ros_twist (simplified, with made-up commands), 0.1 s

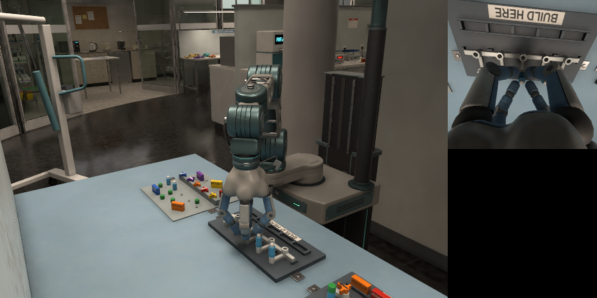R 520 303 54, 0 0 -100, 62 78 0, 25, tips 0 -22 157, 22 0 158, 0 22 157, -22 0 157. Base. Camera 928 916 502, -47 -82 -32, -86 51 -3

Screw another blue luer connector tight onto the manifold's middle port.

twist: {linear: {x: 0.002, y: -0.003, z: -0.001}, angular: {x: -0.02, y: 0.01, z: 2.12}}
gripper: {position: 0.025}
thumb: {thumb_x: 0.000, thumb_y: 0.000, thumb_z: 0.000}
index: {index_x: 0.000, index_y: 0.000, index_z: 0.000}
middle: {middle_x: 0.000, middle_y: 0.000, middle_z: 0.000}
ring: {ring_x: 0.000, ring_y: 0.000, ring_z: 0.000}
cmd_vel: {linear: {x: 0.000, y: 0.000}, angular: {z: 0.00}}
